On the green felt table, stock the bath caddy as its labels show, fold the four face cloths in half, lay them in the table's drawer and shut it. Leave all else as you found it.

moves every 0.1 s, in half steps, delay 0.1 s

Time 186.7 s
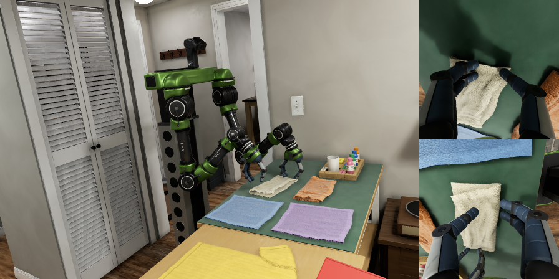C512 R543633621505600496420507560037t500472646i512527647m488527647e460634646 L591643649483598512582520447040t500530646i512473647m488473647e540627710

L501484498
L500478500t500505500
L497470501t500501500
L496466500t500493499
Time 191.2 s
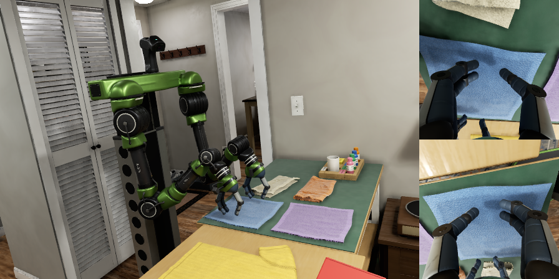C512 R508640555500600500420500560036t500473646i512526647m488526647e425634579 L538640588500600501583501445036t500527646i512474647m488474647e485633659

R509522500 L483522511498500499500
hold
R502508501
R499504502
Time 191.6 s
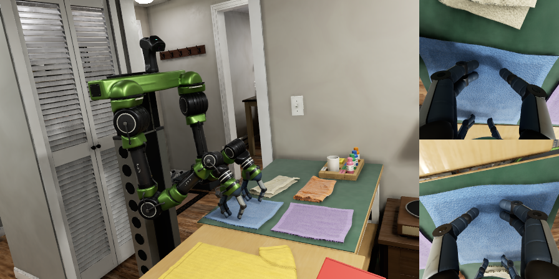C512 R510643555500600500420500560036t500473646i512526647m488526647e424634579 L536643590500600500583500445036t500527646i512474647m488474647e483633663

hold
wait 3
R499500502 L499502502
R500500504 L500502504
hold
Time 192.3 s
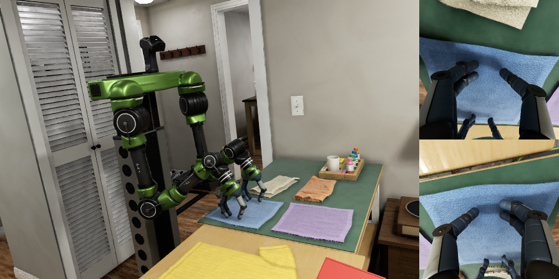C512 R510643555500600500420500560036t500473646i512526647m488526647e424634579 L536643590500600500583500445036t500527646i512474647m488474647e483633663

hold
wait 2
R497504501
R497508501 L497506501
R497512501 L497508501
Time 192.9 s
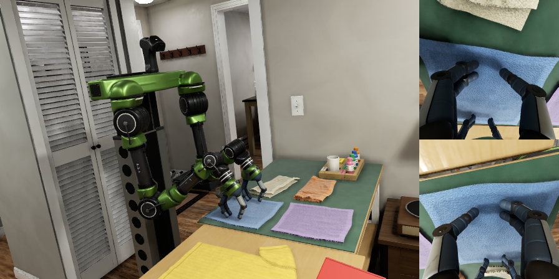C512 R510644555500600500420500560036t500473646i512526647m488526647e424634579 L536643590500600500583500445036t500527646i512474647m488474647e483633663

R500510500
R500508500 L500502500
R500506500
R499508502 L500502500
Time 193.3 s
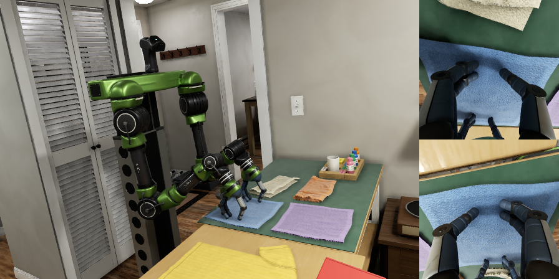C512 R510645555500600500420500560036t500473646i512526647m488526647e423634579 L536644590500600500583500445036t500527646i512474647m488474647e483633663

R499506502 L499504502
hold
L499504502
Rt500499499 L500504500
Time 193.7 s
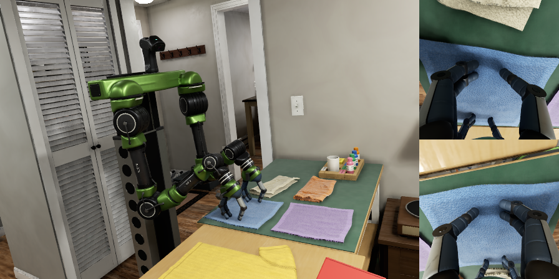C512 R510645555500600500420500560036t500473646i512526647m488526647e423634579 L536644590500600500583500445036t500527646i512474647m488474647e483634664

R500504500
L498504499
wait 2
L499502502
Rt500500501
Rm500500499
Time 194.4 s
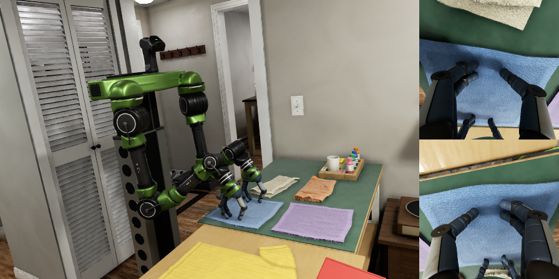C512 R510645555500600500420500560036t500473645i512526647m488526647e423634579 L536644590500600500583500445036t500527646i512474647m488474647e483634664

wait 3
R499504502t500499500i500499500m500499500 L499504502
R499506502
Rm500499501
L498504499
R499504502
L500504500
L499504502
hold
hold
Rt500505500i500495500m500495500 Lt500495500i500505500m500505500
hold
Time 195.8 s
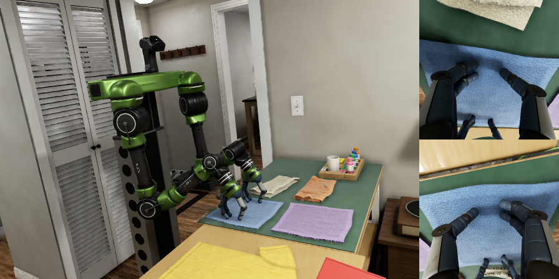C512 R510645555500600500420500560036t500473645i512526646m488526647e423634579 L536645590500600500583500445036t500527646i512474647m488474647e483634664

Rt500505500m500495500 Lt500495500i500505500m500505500
Rt500505500i500495500m500495500 L500506500t500495500i500505500m500505500
Rt500505500i500495500m500495500 Lt500495500i500505500m500505500
Rt500505500i500495500m500494500 L500504500t500495500i500505500m500505500
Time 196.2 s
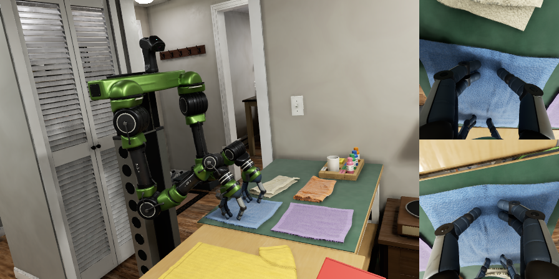C512 R510645555500600500420500560025t500479646i512521647m488522647e423634579 L536645590500600500583500445025t500521646i512479647m488479647e483634664

Rt500505500i500495500m500494500 Lt500494500i500506500m500506500
Rt500505500i500494500m500494500 Lt500494500i500506500m500506500
Rt500505500i500494500m500494500 Lt500494500i500506500m500506500
Rt500506500i500494500m500493500 Lt500494499i500506499m500506499
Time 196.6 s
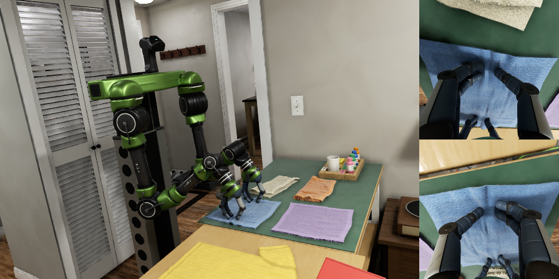C512 R510645555500600500420500560016t500484646i512517647m488518647e423634579 L536645590500600500583500445014t500515646i512484647m488484647e483634664

Rt500506499i500494499m500493499 Lt500494499i500506499m500507499
Rt500506499i500493499m500493499 Lt500494500i500506500
Rt500506499i500494499m500493499 Lt500495500i500505500m500505500
R498504499i500494500 Lt500499500i500505500m500505500
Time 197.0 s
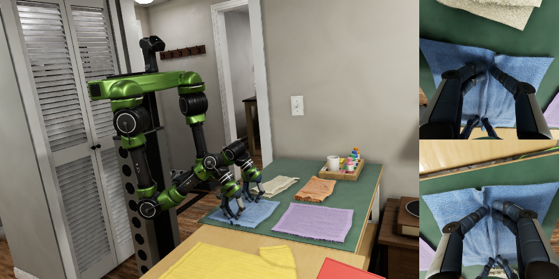C512 R510645555500600500420500560006t500489646i512512647m488512647e423634579 L536645590500600500583499445005t500511646i512489647m488489647e483634664

Rt500501500i500494500m500494500 Li500507499m500506500
Ri500494499m500494499 Li500507499m500507499
Rt500500499i500497499m500493499 Li500507499m500507499
Rm500492499 Li500507499m500508499
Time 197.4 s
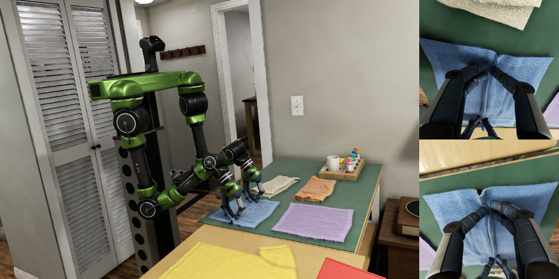C512 R510645555500600500420500560005t500488646i512509647m488510648e423634579 L536645590500600500583499445003t500512646i512492648m488492648e483634664

Ri500499499 Lt500497499i500503499m500503499
R500506500t500503499i500498499m500497498 Lt500488496i500509496m500509496
Rt500510496i500492497m500492496 L500506500t500481491i500515492m500515492
Rt500518492i500486494m500486493 Lt500476487i500520490m500519490
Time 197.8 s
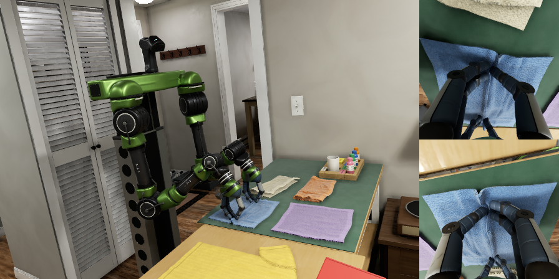C512 R510645555500600500420500560003t500488645i512508646m488507647e423634579 L536644590500600500583500445000t500510646i512493647m488494647e483634664

Rt500522489i500483492m500482491
hold
Rt500519490 Li500518491
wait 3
R500496500 L501496503
R500486500 L501486503
R500474500 L502476501
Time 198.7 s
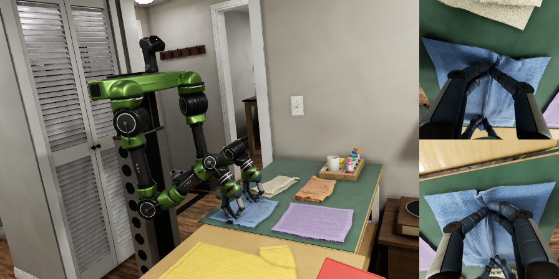C512 R510644555500600500420500560000t500491645i512507646m488507647e424634579 L536644590500600500583500444000t500509645i512495647m488495647e483634663

R498466499 L501466498t500480489
R498460499 L501460498
R501456498 L503456499
R505452496 L505452498
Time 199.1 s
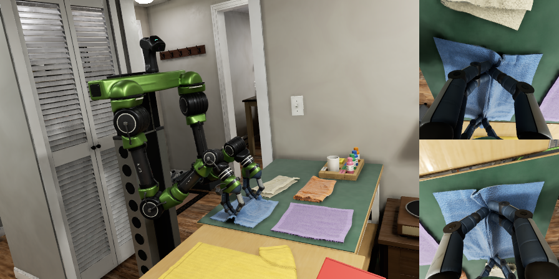C512 R511638555500600500420500560000t500491645i512507646m488507647e428634578 L536637590500600500583499445000t500509645i512495647m488495647e485633660

R507450495 L508450497
R511446492 L513448493
R514446490 L517448489
R521450486 L522450484
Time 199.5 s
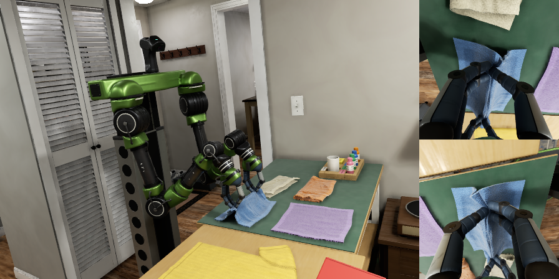C512 R512630554500600500420500560000t500491645i512507646m488507647e436632576 L538630589500600500583500445000t500509645i512495647m488495647e489631653

R525454482 L525454482
R529458479 L531458480
R532460478 L532462478
R533466476 L533466479
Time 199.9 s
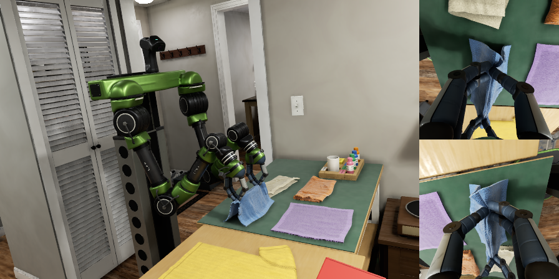C512 R517622551500600500420500560000t500491645i512507646m488507647e447630574 L542622585500600500583500444000t500509645i512495647m488495647e495628645

R533470476 L531472480
R530474477 L531476480
R528478481 L528478481
R523482482 L524482483
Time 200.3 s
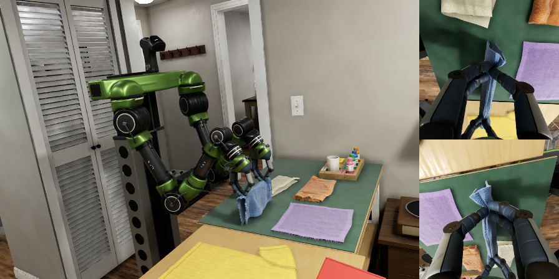C512 R523616546500600500420500560000t500491645i512507646m488507647e454626571 L549616581500600500583500445000t500509645i512495647m488495647e500625639

R519486485 L520486488
R512492490 L513492493
hold
hold
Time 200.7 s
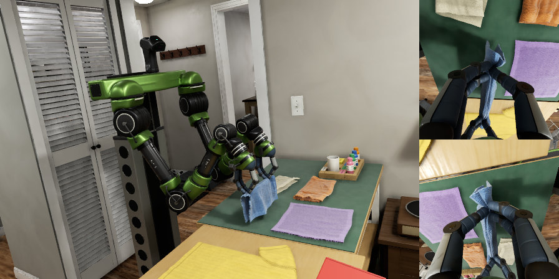C512 R526614544500600500420500560000t500491645i512507646m488507647e458625569 L551614579500600500583500444000t500509645i512495647m488495647e503623637

hold
hold
hold
hold
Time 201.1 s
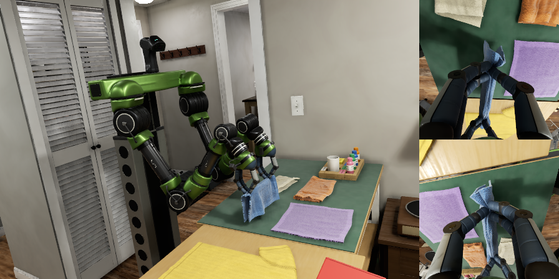C512 R526614544500600500420500560000t500491645i512507646m488507647e458625569 L551614579500600500583500444000t500509645i512495647m488495647e503623637

hold
hold
R494508503 L495508504
R490514506 L492514507
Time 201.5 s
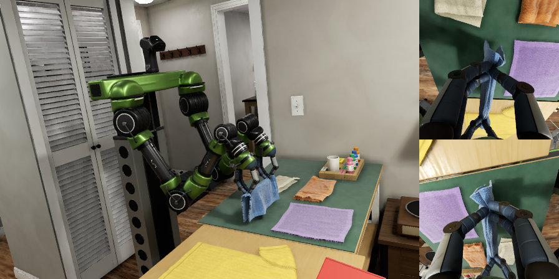C512 R526614544500600500420500560000t500491645i512507646m488507647e457625569 L551614579500600500583500444000t500509645i512495647m488495647e502623637

R486520509 L486520509
R486524510 L485524512
R482526513 L482526513
R478530516 L478528516
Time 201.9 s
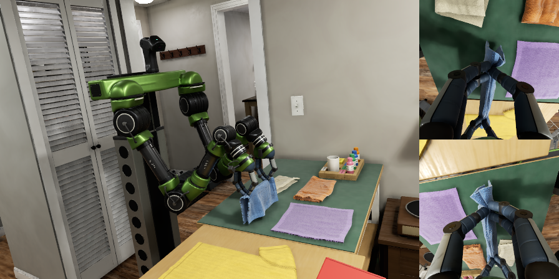C512 R524617546500600500420500560000t500491645i512507646m488507647e453627571 L549618581500600500583500445000t500509645i512495647m488495647e500625640

R476530517 L475530518
R472532519 L472532519
R469532520 L471534521
R468534522 L470534523
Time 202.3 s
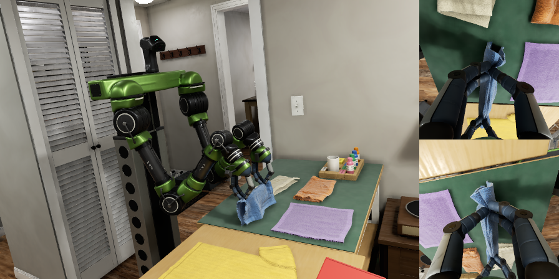C512 R520622548500600500420500560000t500491645i512507646m488507647e447630573 L545622583500600500583500444000t500509645i512495647m488495647e495628645

R466534523 L467534524
R466534523 L466534525
R466534523 L467536524
R466536523 L467536524
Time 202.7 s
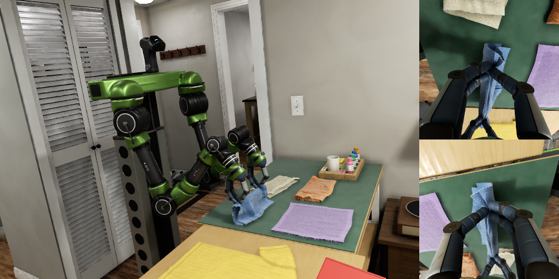C512 R514629553500600500420500560000t500491645i512507646m488507647e438632576 L540629587500600500583499444000t500509645i512495647m488495647e490631652

R468536522 L467536524
R468536522 L468536522
R468534522 L468534522
R469534520 L471534521
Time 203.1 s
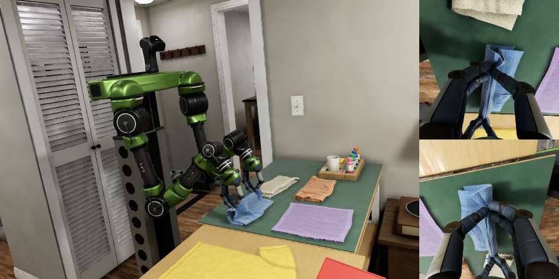C512 R510634556500600500420500560000t500491645i512507646m488507647e429634578 L535634591500600500583500444000t500509645i512495647m488495647e485633659

R472532519 L474532520
R475530518 L474530520
R476528517 L475526518
R476524515 L477524518
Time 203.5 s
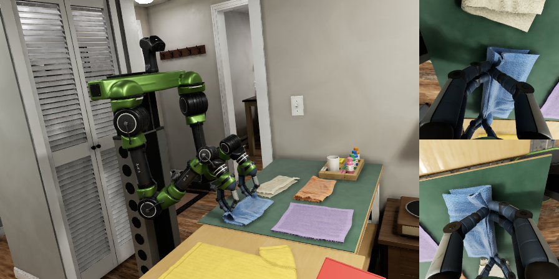C512 R505639559500600500420500560000t500491645i512507646m488507647e421634579 L531639594500600500583499445000t500509645i512495647m488495647e481634666

R479520514 L481520515
R482514513 L482516513
R486510509
hold
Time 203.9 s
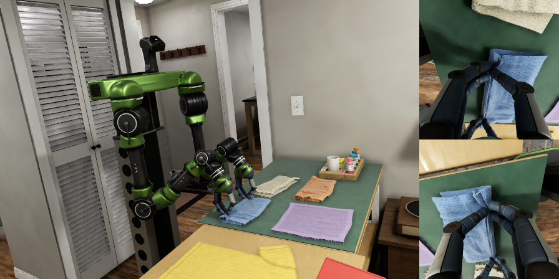C512 R502642561500600500420500560000t500491645i512506646m488507647e416634580 L527642596500600500583499445000t500509645i512495647m488495647e479634670

hold
hold
R496502503i500485493 L496502503i500517491m500517491
R494502503t500513493i500490495m500488494 L495502504t500485493i500512494m500512494
R493502505t500500498i500503499m500502498 L492502507t500500498i500497498m500497498
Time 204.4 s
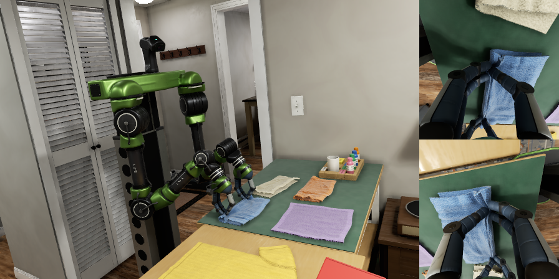C512 R501642561500600500420500560000t500491645i512506646m488507647e415634580 L527642596500600500583500445000t500509645i512495647m488495647e478634670

R490500506t500496501i500506501m500505500 L492502507t500503500i500495499m500495499
R490500506t500487502i500515501m500515500 L489502508t500513501i500486500m500486500
R489500508t500491502i500508501m500510500 L489500508t500508502i500491501m500491501
R489502508t500488500i500512500m500513500 L489500508t500512501i500488501m500488501
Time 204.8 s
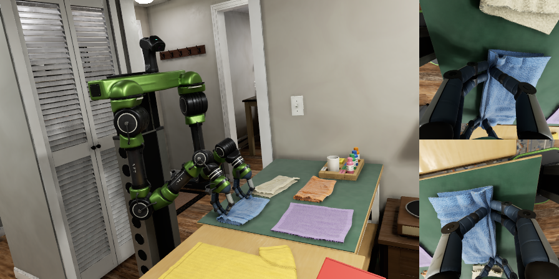C512 R500642562500600500420500560019t500481646i512517647m488517646e414634580 L525642597500600500583500445016t500518645i512484647m488484647e478634672

R488502510t500491500i500509500m500509500 L488502510t500510500i500489500m500490500
R486502510t500494500 L486502510
R483500511 L483500511i500495500
R482500513 L482500513t500501500
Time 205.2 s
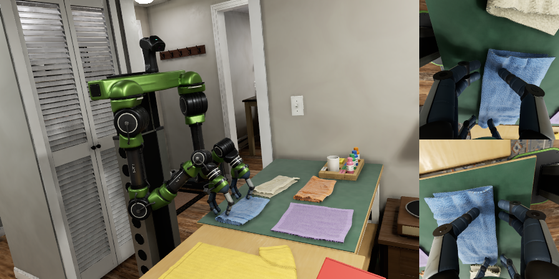C512 R498642564500600500420500560035t500473646i512526647m488526647e412634580 L523642599500600500583500445035t500527646i512474647m488475647e477634674

R482500513 L482498513
R485496512 L483496511
R486490510 L484492510
R489484508 L487484507
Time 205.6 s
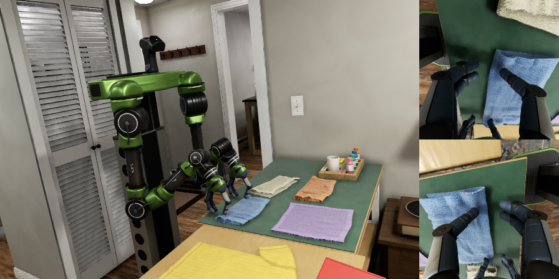C512 R495641566500600500420500560036t500473646i512526647m488526647e409634580 L520641601500600500583500445036t500527646i512474647m488474647e476634676

R490478506 L493478505
R496472503 L496472503
R500470500 L502470501
R503478499 L503478499
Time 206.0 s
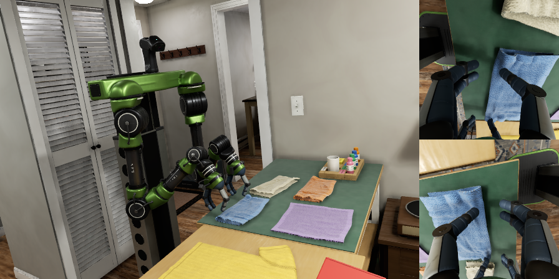C512 R494637566500600500420500560036t500473646i512526647m488526647e412634580 L520637601500600500583500445036t500527646i512474647m488474647e477634674

hold
hold
hold
hold
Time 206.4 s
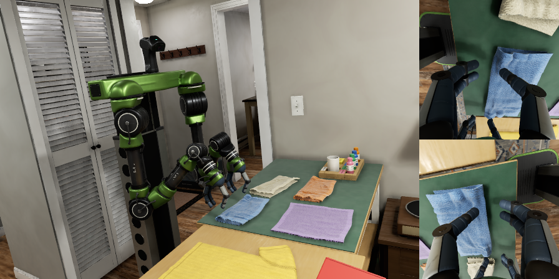C512 R495635566500600500420500560036t500473646i512526647m488526647e414634580 L520635601500600500583500445036t500527646i512474647m488474647e477634672

R510500494 L510498494
R524498485 L521496486
R535496476 L534496477500498500500
R544494471 L542496472
R552494466 L549494467500498500500
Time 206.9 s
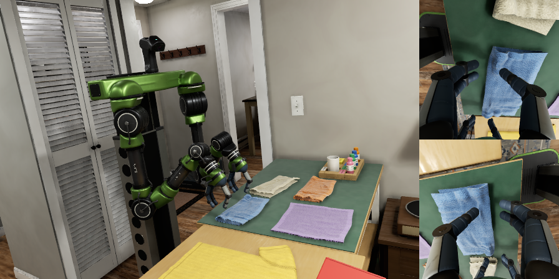C512 R499634563500600500420500560036t500473646i512526647m488526647e420634580 L524634598500600500583500445036t500527646i512474647m488474647e480634667

R555494463 L554494465500498500500
R562494458 L561494462500498500500
R568494456 L564496459
R572496452501498498500 L569496455500498500500
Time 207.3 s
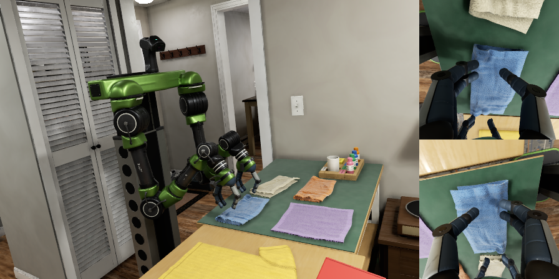C512 R510633556500600500420500560036t500473646i512526647m488526647e431633578 L535633591500600500584500446036t500527646i512474647m488474647e486633658

R576496449 L574496453500496500500
R579498449 L576498449
R581498448 L579498449498496499500
R584500447 L580498450
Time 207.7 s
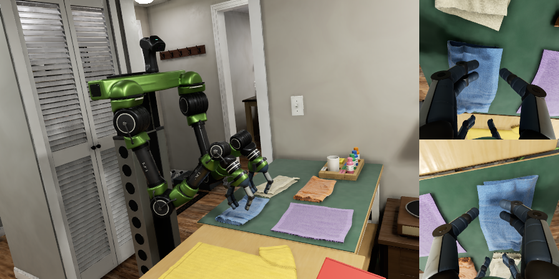C512 R524633547500600501419499559036t500473646i512526647m488526647e443631574 L548633583499600500585501448036t500527646i512474647m488474647e494629649

R585500445498498499500 L581500448499496497500
R586502443 L581502448
R586504443 L581504448
R585506445 L581506448
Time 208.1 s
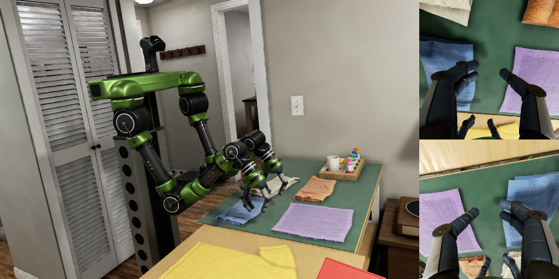C512 R538633538499600500419499558036t500473646i512526647m488526647e456626569 L562633574500600501586501449036t500527646i512474647m488474647e502624640

R584508447 L580508450
R581512448 L580512451
R579514449499498497500 L577514452
R575516451 L573516455
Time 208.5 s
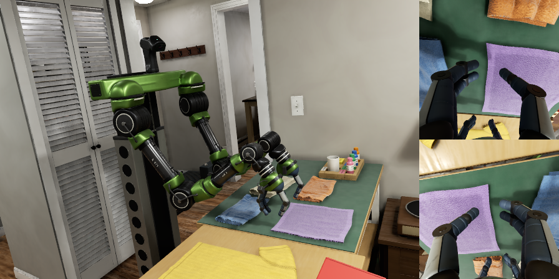C512 R553635529499600500419499558036t500473646i512526647m488526647e466620564 L576635565500600501586501449036t500527646i512474647m488474647e511618633

R570518453 L568516456
R566520456 L562518458
R560520459 L558520463
R553524464 L552524466
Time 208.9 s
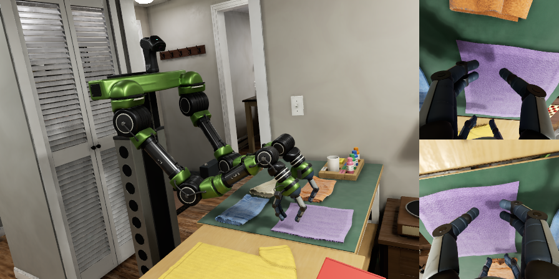C512 R564638521500600500418500557036t500473646i512526647m488526647e474613559 L587638558500600501586501449036t500527646i512474647m488474647e518612627

R545526469 L543528470
R535530476 L533528476
R528528481 L525526482
R517520489 L516520490
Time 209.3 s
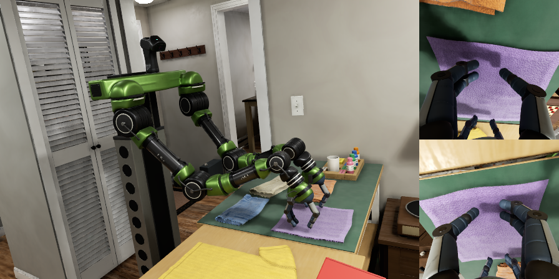C512 R571643516500600500418500558036t500473646i512526647m488526647e478609556 L594642553500600501586501449036t500527646i512474647m488474647e521607624

hold
hold
hold
hold
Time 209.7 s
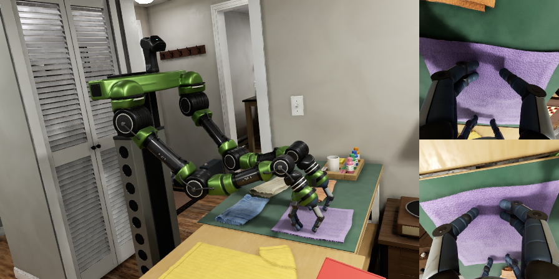C512 R573644515500600500418500558036t500473646i512526647m488526647e479608556 L595643552500600500586500449036t500527646i512474647m488474647e522606624

R497504501 L497504501
R497508501 L497508501
R497512501 L497510501
R499510502 L499510502
R499508502 L499508502
